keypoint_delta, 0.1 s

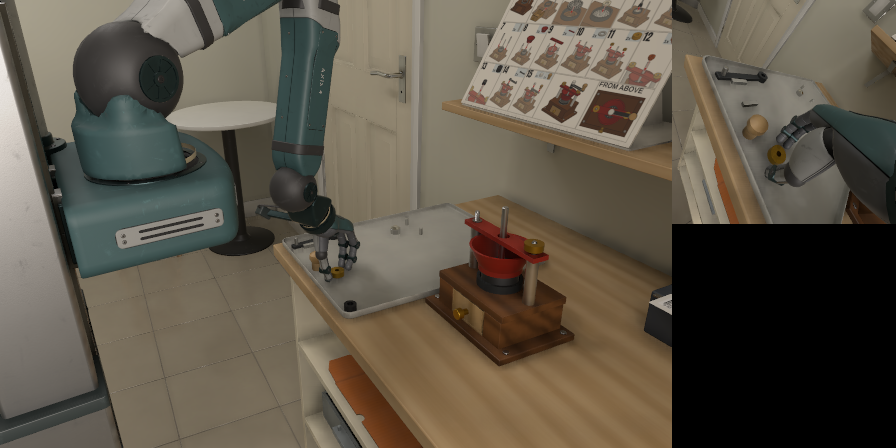R -20 503 937, 2 100 2, 61 -3 80, 37, tips 15 21 125, 23 73 125, 7 73 125. Base. Camera 525, -2 40 92, 100 4 0

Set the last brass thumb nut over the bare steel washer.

R500503500503500504498500497t500500500i500499500m500500500 B500500500
